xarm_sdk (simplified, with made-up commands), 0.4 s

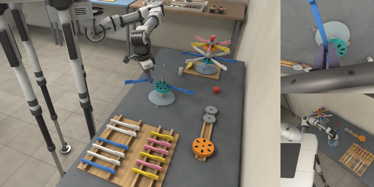R 459 -323 956, 22 0 -98, -3 100 0, 7. Base. Camera 187 -1162 1538, 21 76 -61, 96 -27 -1
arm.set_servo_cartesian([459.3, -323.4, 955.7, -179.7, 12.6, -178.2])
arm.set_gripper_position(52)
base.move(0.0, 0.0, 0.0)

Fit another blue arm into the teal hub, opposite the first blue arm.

arm.set_servo_cartesian([508.5, -285.0, 935.4, -180.1, 12.2, -215.0])
arm.set_gripper_position(0)
base.move(0.0, -0.2, 0.0)
